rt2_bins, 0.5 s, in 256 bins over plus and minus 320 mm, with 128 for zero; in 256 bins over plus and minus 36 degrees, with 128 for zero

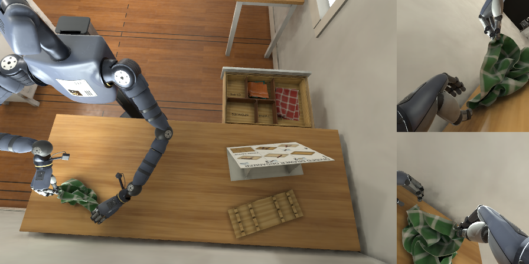R 562 -124 288, 42 -1 -91, 91 -2 42, 0, tips 15 42 126, 21 53 126, 3 48 126, -12 47 122, -28 49 109. L 659 61 199, 44 -55 -71, -45 55 -70, 44, tips 15 -17 124, 21 -76 125, 4 -76 125, -13 -77 121, -27 -79 109. Base. Camera 538 539 1202, -30 0 -95, -3 100 1

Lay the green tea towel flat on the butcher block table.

0 128 128 128 128 128 128 255 128 128 128 128 128 128 128 128 128 128 128 128 128 128 128 137 117 125 128 128 128 138 128 128 128 128 128 128 128 128 128 128 128 128 128 128 128 128 128 128
